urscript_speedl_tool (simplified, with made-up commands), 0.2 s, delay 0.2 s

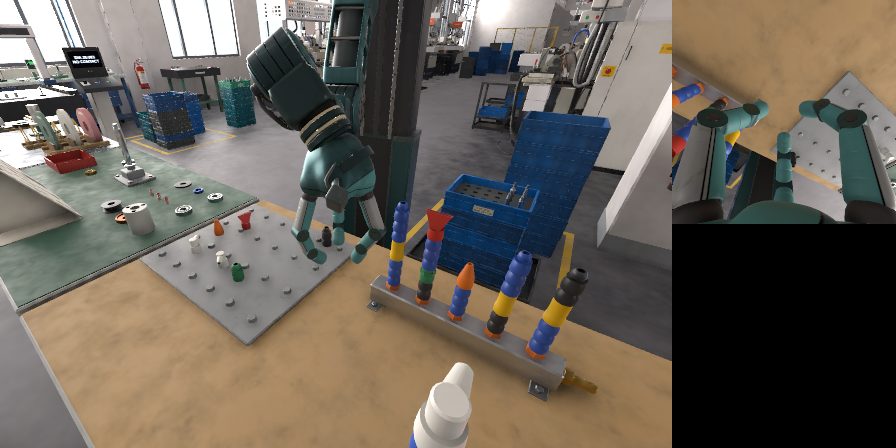R 2 256 354, 2 100 -3, -86 3 50, 42, tips 0 -29 152, 25 14 152, -25 15 152. Base. Camera 438, 0 52 85, 100 1 0

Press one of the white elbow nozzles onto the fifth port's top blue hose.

speedl(in_tool([0.029, 0.224, 0.053, -0.02, -0.02, 0.30]), a=5)
rq_move(183)
set_thumb([0.000, 0.000, 0.000])
set_index([0.000, 0.000, 0.000])
set_middle([0.000, 0.000, 0.000])
set_base([0.000, 0.000, 0.00])
